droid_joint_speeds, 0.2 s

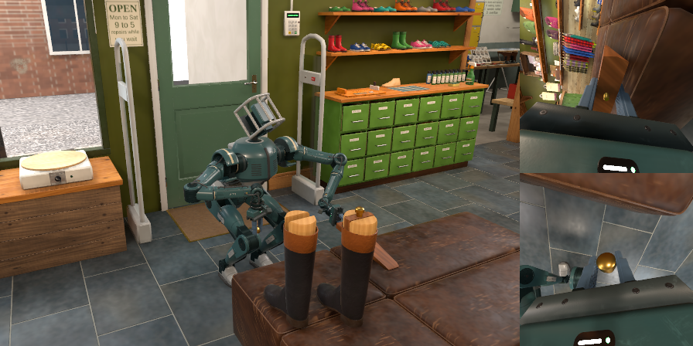R joints 77 62 -80 121 83 -91 -137, 385 -249 568, 1 0 -100, 26 -96 0, 31. L joints 72 56 -120 110 -41 -57 36, 535 225 513, 96 -18 -19, -19 3 -98, 32. Torso joints 28. Base. Camera 1923 -1402 1557, -75 57 -34, 61 80 0

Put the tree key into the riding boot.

[0.00, 0.00, 0.00, 0.00, 0.00, 0.00, 0.00, 0.74, 0.98, 0.39, -0.06, 0.72, 1.67, 0.50, -1.13, 1.00, 0.001, 0.000, 0.000, 0.00]
